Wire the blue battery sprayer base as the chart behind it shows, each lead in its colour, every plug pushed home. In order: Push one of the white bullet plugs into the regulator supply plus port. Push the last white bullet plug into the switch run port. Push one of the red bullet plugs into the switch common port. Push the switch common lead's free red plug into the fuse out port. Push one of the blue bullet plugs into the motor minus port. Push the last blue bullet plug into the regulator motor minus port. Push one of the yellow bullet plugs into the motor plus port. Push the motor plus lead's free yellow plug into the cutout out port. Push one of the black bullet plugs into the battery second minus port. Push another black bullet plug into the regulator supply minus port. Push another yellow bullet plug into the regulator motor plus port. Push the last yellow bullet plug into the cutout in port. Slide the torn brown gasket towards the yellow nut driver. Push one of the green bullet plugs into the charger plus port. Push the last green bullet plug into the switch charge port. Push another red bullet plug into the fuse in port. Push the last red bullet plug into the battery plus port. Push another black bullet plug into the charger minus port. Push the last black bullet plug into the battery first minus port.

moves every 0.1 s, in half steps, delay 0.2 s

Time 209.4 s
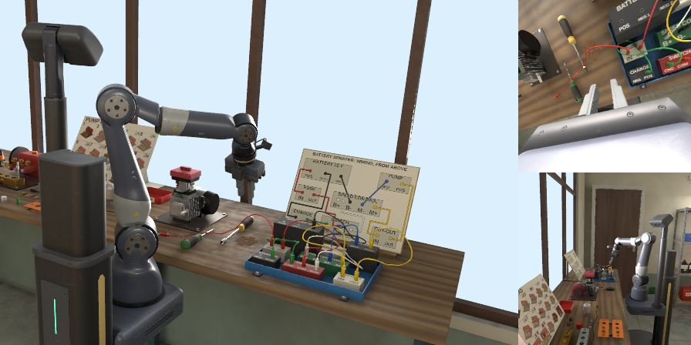C516 R494623611507593536583515446024e411554566

R403536555511540548500
R402542551504538552500
R400548548497534555500
R401552545491530557500
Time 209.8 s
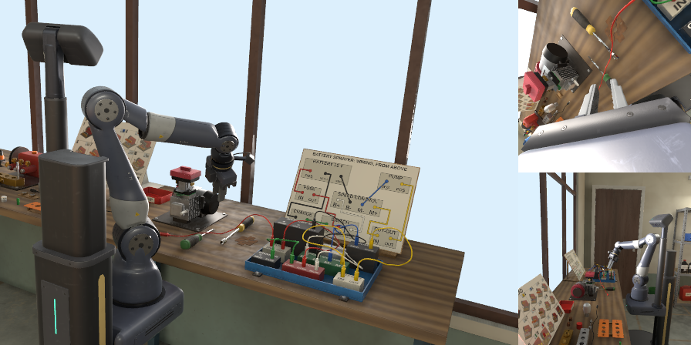C516 R470631626489588547546546424024e406555560

R402556543484526558500
R402558543474522558500
R404560541469518554500
R408566540462512549500
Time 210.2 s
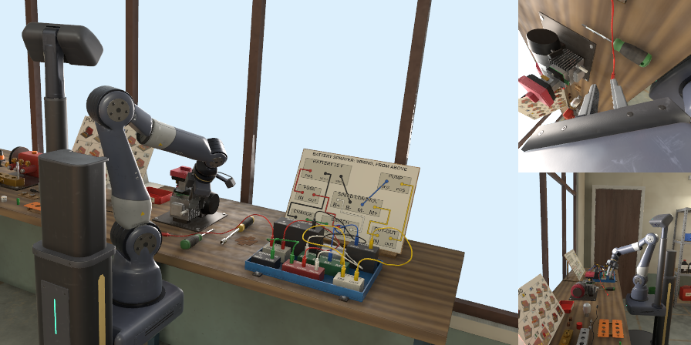C516 R448643635463582543507549413024e417553562

R412570541456508545500
R427572540458506537500
R451568536465506527500
R476552525475504517500
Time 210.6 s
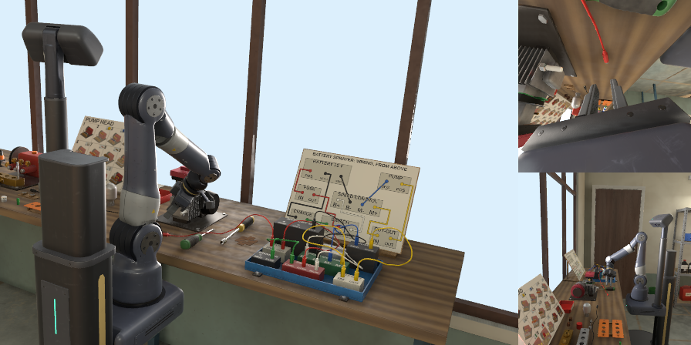C516 R430655642441576526488523403024e430553577

R494536515485504511500
R503518507
hold
R502500499500500500500
